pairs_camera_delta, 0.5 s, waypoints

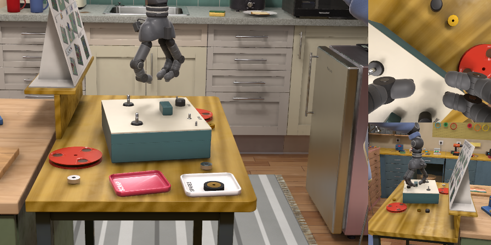R -77 -115 1688, -3 96 29, 70 -19 69, 36, tips 0 -30 158, 15 28 160, -15 29 160. Base. Camera 512, 2 -96 -29

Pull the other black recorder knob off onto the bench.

position x=+65 y=+30 z=-64 rotation rx=-0.8 ry=+32.6 rz=+9.3 grip=+1 thumb thumb_x=+0 thumb_y=+0 thumb_z=+0 index index_x=+0 index_y=+1 index_z=+0 middle middle_x=+0 middle_y=+1 middle_z=+0 | base forward=+0 left=+0 turn_left=+0.0
